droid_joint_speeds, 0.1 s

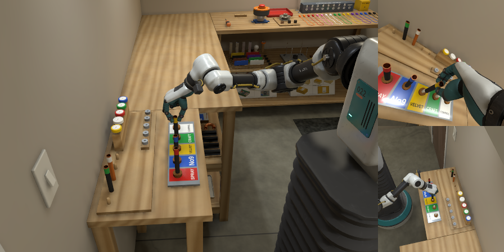R joints 1 54 118 34 -76 38, 447 -428 156, 1 -1 -100, 96 -26 1, 8, tips 15 36 124, 24 60 125, 6 58 124, -10 42 56, -22 42 51. Torso joints 409. Base. Camera 544 519 784, -12 -81 -57, -99 17 -3

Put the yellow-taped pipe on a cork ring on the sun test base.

[0.06, -0.06, -0.03, -0.01, -0.04, -0.05, 1.00, 0.000, 0.000, 0.000, 0.000, 0.000, 0.000, 0.000, 0.000, 0.000, 0.000, 0.000, 0.000, 0.000, 0.000, 0.000, 0.000, 0.000, 0.000, 0.00]
